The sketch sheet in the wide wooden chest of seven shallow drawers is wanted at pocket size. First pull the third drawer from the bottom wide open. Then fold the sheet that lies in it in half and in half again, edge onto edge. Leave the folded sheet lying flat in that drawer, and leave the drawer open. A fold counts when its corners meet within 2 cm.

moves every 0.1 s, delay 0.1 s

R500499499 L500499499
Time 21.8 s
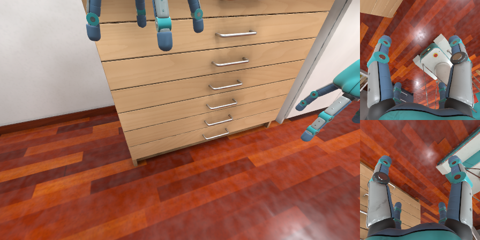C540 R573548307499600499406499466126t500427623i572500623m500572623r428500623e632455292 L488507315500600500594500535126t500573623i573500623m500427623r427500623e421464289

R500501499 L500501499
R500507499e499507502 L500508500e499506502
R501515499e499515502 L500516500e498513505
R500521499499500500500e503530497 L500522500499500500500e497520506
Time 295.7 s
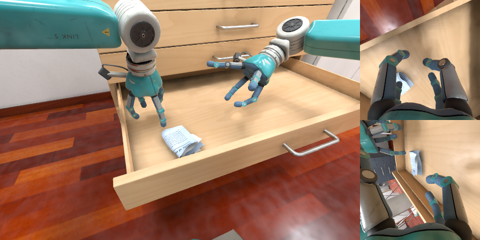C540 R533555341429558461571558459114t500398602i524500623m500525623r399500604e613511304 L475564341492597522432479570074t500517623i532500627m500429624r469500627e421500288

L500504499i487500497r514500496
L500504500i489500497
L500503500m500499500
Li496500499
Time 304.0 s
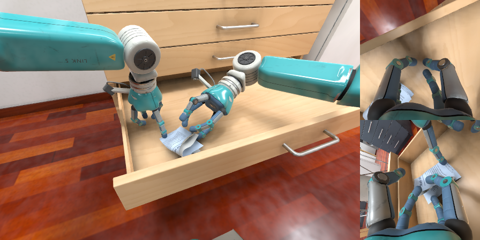C540 R505565321431547445544588519074t500455623i524500623m500543623r496500621e595529301 L475574341493597522432479570077t500517623i517500623m500426623r483500623e423504286

R493499494
R493498495
R493499495
R493499495
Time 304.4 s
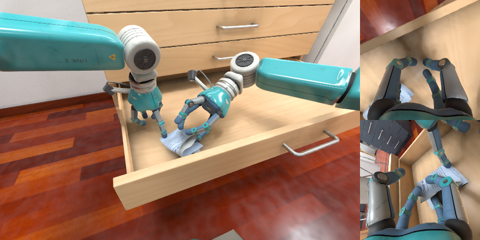C540 R502565319431547445544588519074t500455623i524500623m500543623r496500621e594530301 L475574341493597522432479570077t500517623i517500623m500426623r483500623e423504286

R494499494
R494499494
hold
R499499499
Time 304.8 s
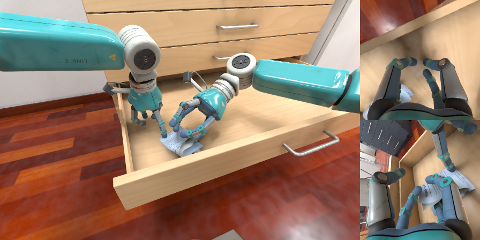C540 R499566316431547445544588519074t500455623i524500623m500543623r496500621e593531301 L475574341493597522432479570077t500517623i517500623m500426623r483500623e423504286

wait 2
Rm500489500
hold
Rm500489500
hold
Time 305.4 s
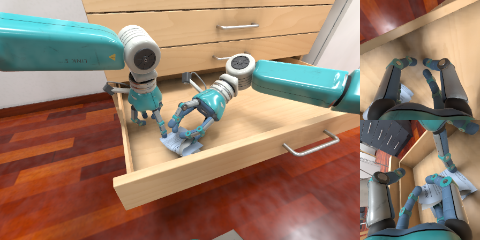C540 R499566316431547445544588519066t500455623i524500623m500535624r496500621e593531301 L475574341493597522432479570077t500517623i517500623m500426623r483500623e423504286

hold
hold
Rm500499500
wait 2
R501501501
R502503501500501500500
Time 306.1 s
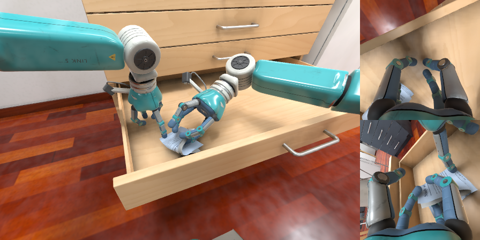C540 R499566316431547445544588519062t500455623i524500623m500530623r496500621e593531301 L475574341493597522432479570077t500517623i517500623m500426623r483500623e423504286

R502503501499501499500
R502503501
R501503502499501499500
R502504501
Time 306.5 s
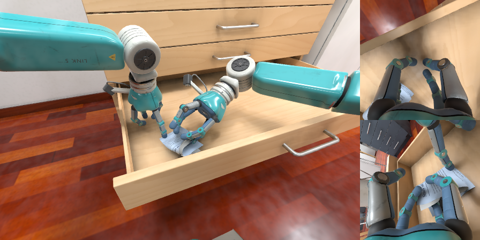C540 R500568317431547446545587518061t500455623i524500623m500530623r496500621e593531300 L475574341493597522432479570077t500517623i517500623m500426623r483500623e423504286

hold
hold
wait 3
R500498501
hold
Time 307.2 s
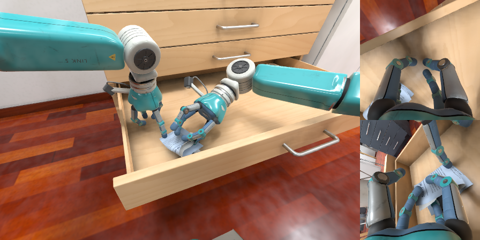C540 R501569317431547446546587517061t500455623i524500623m500530623r496500621e593531300 L475574341493597522432479570077t500517623i517500623m500426623r483500623e423504286

R500498500
hold
hold
R500499500499500500500m500491500r495500502
Rm500492500
